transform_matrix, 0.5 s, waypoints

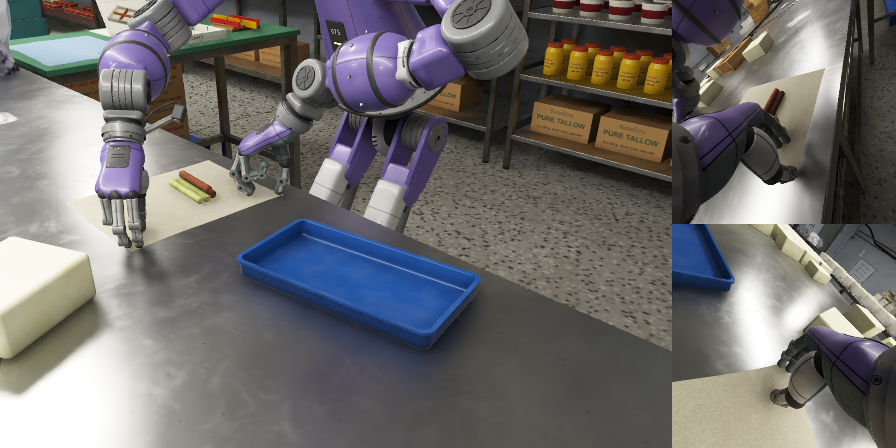R 579 103 15, 0 0 -100, 66 75 0, 36, tips 15 21 124, 24 72 125, 6 72 125, -10 40 66. L 328 103 15, 0 0 -100, -67 74 0, 36, tips 14 -21 124, 24 -72 125, 6 -72 125, -10 -40 66. Base. Camera 944 931 466, -62 -64 -46, -72 69 0
right matrix: -0.748 0.664 0.002 0.579 0.664 0.748 -0.001 0.103 -0.002 0.001 -1.000 0.015; gripper: 0.036; thumb: 0.015 0.021 0.124; index: 0.024 0.072 0.125; middle: 0.006 0.072 0.125; ring: -0.010 0.040 0.066
left matrix: -0.742 -0.670 0.002 0.328 -0.670 0.742 -0.002 0.103 0.000 -0.003 -1.000 0.015; gripper: 0.036; thumb: 0.014 -0.021 0.124; index: 0.024 -0.072 0.125; middle: 0.006 -0.072 0.125; ring: -0.010 -0.040 0.066
base: 0.000 0.000 0.000

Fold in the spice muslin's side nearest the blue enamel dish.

right matrix: -0.741 0.672 0.000 0.575 0.672 0.741 -0.004 0.097 -0.002 -0.003 -1.000 0.010; gripper: 0.021; thumb: 0.015 0.029 0.124; index: 0.024 0.064 0.125; middle: 0.006 0.063 0.125
left matrix: -0.740 -0.673 -0.007 0.332 -0.673 0.739 0.006 0.099 0.001 0.009 -1.000 0.010; gripper: 0.013; thumb: 0.015 -0.027 0.124; index: 0.024 -0.065 0.125; middle: 0.006 -0.064 0.125; ring: -0.010 -0.041 0.065
